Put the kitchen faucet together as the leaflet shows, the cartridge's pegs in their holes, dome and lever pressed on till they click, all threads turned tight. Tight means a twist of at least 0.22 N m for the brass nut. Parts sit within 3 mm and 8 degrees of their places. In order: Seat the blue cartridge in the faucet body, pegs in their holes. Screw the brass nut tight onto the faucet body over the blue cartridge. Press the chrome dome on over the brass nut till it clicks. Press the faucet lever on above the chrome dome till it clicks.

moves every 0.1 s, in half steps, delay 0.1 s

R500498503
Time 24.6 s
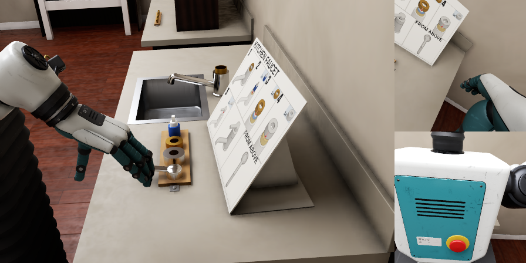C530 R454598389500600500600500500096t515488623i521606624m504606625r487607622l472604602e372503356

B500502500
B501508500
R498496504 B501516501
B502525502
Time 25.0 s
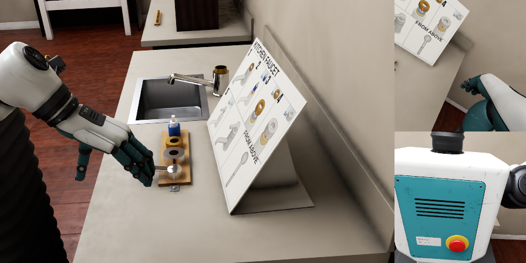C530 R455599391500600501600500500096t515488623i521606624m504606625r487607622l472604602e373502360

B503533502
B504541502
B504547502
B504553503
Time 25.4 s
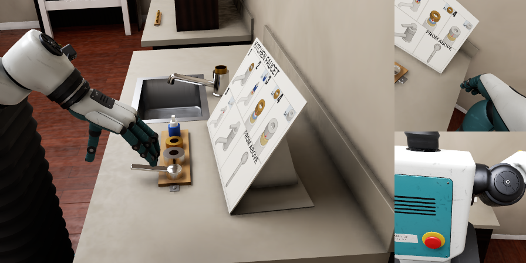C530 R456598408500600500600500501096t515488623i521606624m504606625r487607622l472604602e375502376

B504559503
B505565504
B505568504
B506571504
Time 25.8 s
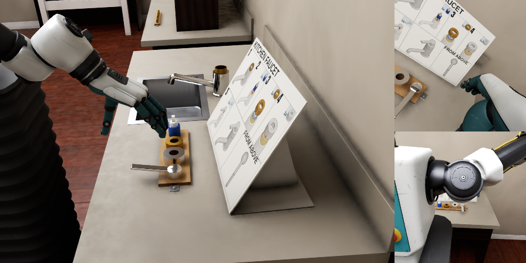C530 R459598435500600500600500502096t515488623i521606624m504606625r487607622l472604602e377502402

B506574504
B506576504
B506576504
B506575504
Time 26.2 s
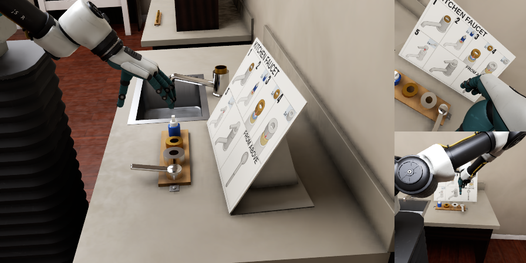C530 R462598467500600500600500503096t515488623i521606624m504606625r487607622l472604602e380502433

B506574504
B505572504
B505567504
B505563504
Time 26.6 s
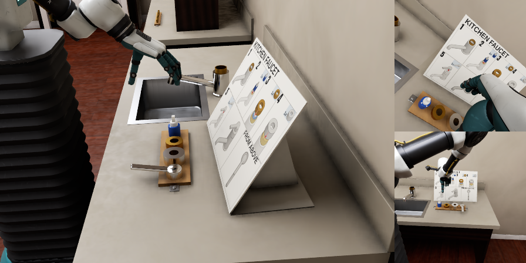C530 R464598499500600500600500504096t515488623i521606624m504606625r487607622l472604602e383503463

B505558503
B504553503
B503545503
B503539503
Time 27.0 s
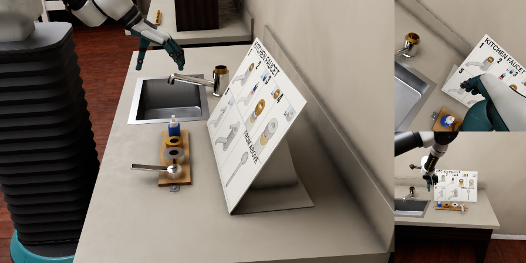C530 R465598522500600500600500505096t515488623i521606624m504606625r487607622l472604602e384503484

B503532502
B502524501
B501515500
hold
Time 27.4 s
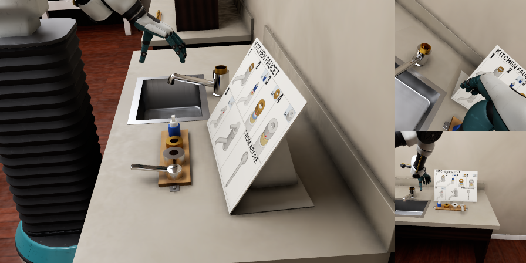C530 R466598533500600500600500506096t515488623i521606624m504606625r487607622l472604602e385503495

hold
hold
B500500500
Ri501500500r500494501l500499500
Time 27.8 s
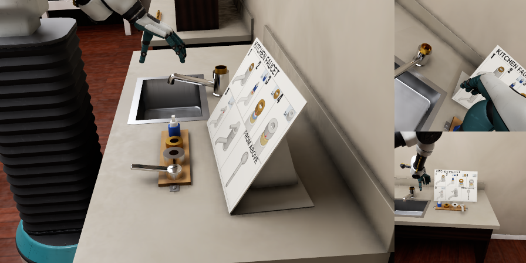C530 R465599531500600501600500505096t515488623i521606624m504606625r487607622l472604602e385503496

Ri502500500m501500500r500467498l502482507
Rm502500500r502438474l505451500
Rm502500500r502445453l507438474
Ri501500500r503470452l505457455
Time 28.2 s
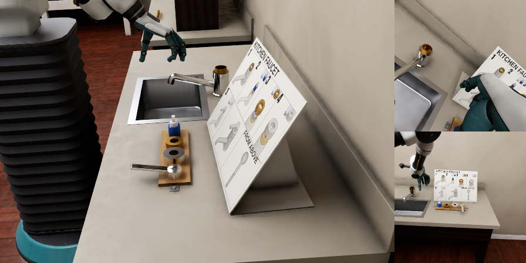C530 R466598533500600500600500506096t515488623i523606624m506606625r489546597l476554602e385503496

Rl503484459
Rl500499480
hold
Rr500500498l501500498
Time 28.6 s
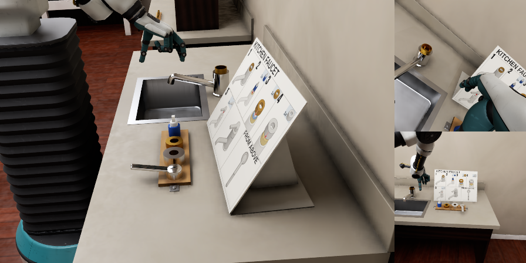C530 R466598532500600500600500506096t515488623i524605624m506606625r490540570l478538561e385503496

R501494499499500499500l501501499
R505490490499502496500r500500498
R510482478496504493500r500500498
R511476468496506490500
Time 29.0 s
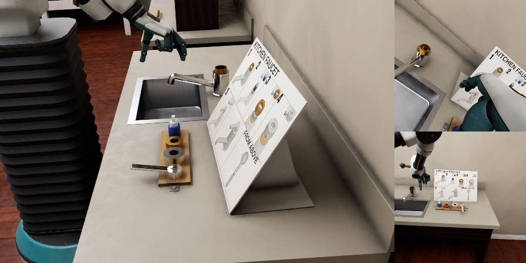C530 R467597531502600499600498505096t515488623i524605624m506606625r490540568l479539560e384504495

R515468457494508487500
R517466447494508487500r500501499
R517462439492510485500
R516460431491512484500
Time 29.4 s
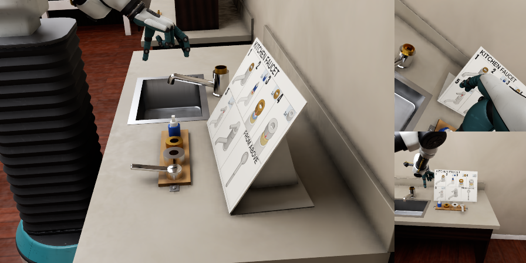C530 R470591521510599495599490500096t515488623i524605624m506606625r490540567l479539560e377508489

R512458424490516483500
R510460418489518485500
R504466415491518487500
R498472418492518488500
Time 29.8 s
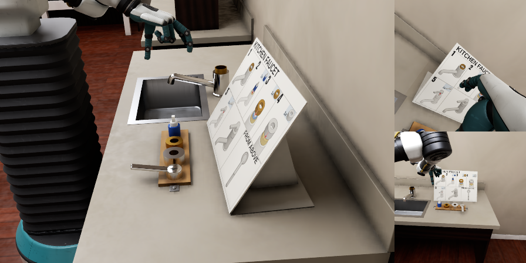C530 R473584505519597488597480490096t515488623i524605624m506606625r490540566l479539560e368518483

R494480419493518490500
R490488423493520493500
R488500433496518498500
R487510444499516501500
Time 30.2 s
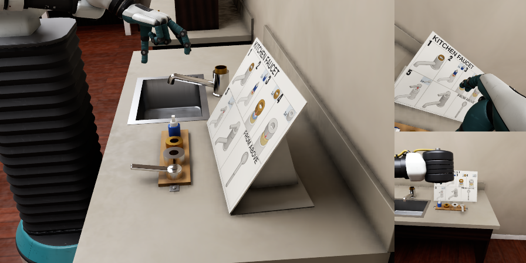C530 R471582489522596482594474479096t515488623i524605624m506606625r490540566l479539560e360537479

R487518455501514504500e487608506
R487526468503512506500e495616515
R491532481505508509500e505614523
R494538497507504510500
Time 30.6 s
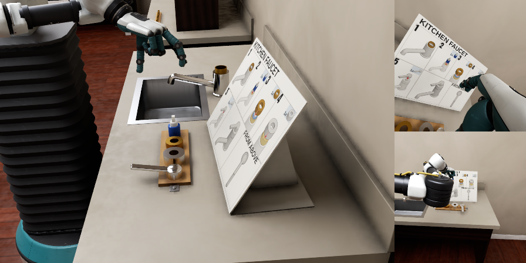C530 R469587482517597482593478471096t515488623i524605624m506606625r490540566l479539560e358557481

R498540510508500512500
R503540524508496512500
R507536531511494512500
R509532540511492512500
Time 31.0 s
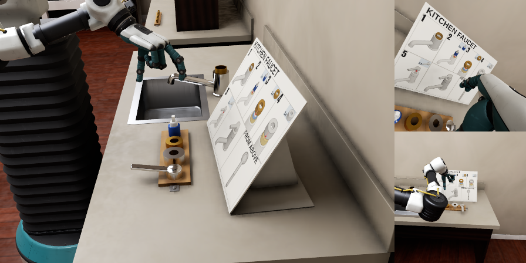C530 R469595485510599489595487472096t515488623i524605624m506606625r490540566l479539560e364575489

R512528546509490510500
R513524550509486510500
R512518549508486509500
R512514546507488507500
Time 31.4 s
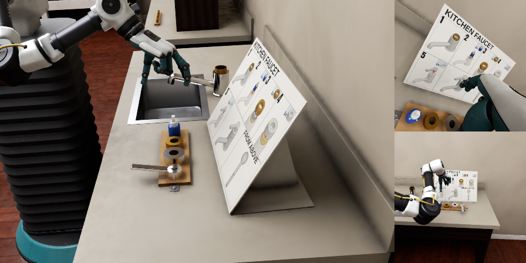C530 R471601494504600496598496479096t515488623i524605624m506606625r490540566l479539560e371586498

R509510543505490506500
R508506536507490505500
R506502527506492503500
R503500519
